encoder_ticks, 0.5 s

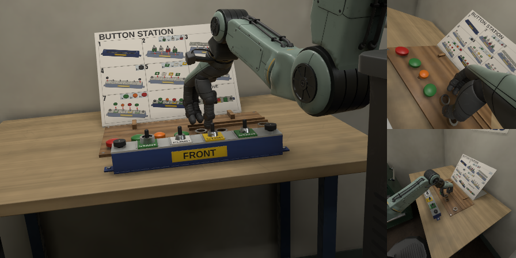R joints -10 8 100 4 -71 -7, 630 128 44, 0 0 -100, 96 28 0, 40, tips 19 27 149, 31 85 150, 8 86 150, -13 48 80. Torso joints 746. Base. Camera -371 326 331, 94 -16 -29, -19 -98 -7
1937,2144,3182,2099,1243,1971,40,19,27,149,31,85,150,8,86,150,-13,48,80,746,0,0,2048

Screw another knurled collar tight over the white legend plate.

1929,2145,3133,2094,1291,1976,23,20,32,149,31,73,150,8,76,150,-13,48,79,746,0,0,2048
